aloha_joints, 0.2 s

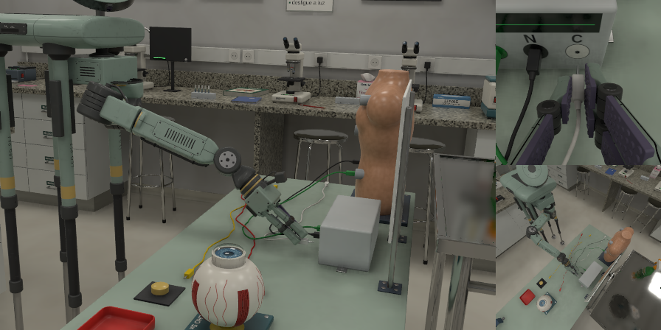R joints 72 105 -113 90 -98 21 30, 888 -291 811, 76 1 -65, 1 -100 0, 12. Torso joints 597. Base. Camera 1152 -1490 1294, -31 92 -25, 95 32 3
[1.265, 1.830, -1.965, 1.568, -1.705, 0.362, 0.516, 0.10, 0.597, 0.000, 0.000, 0.000]

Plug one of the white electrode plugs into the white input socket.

[1.263, 1.830, -1.966, 1.567, -1.711, 0.363, 0.522, 0.00, 0.597, 0.000, 0.000, 0.000]
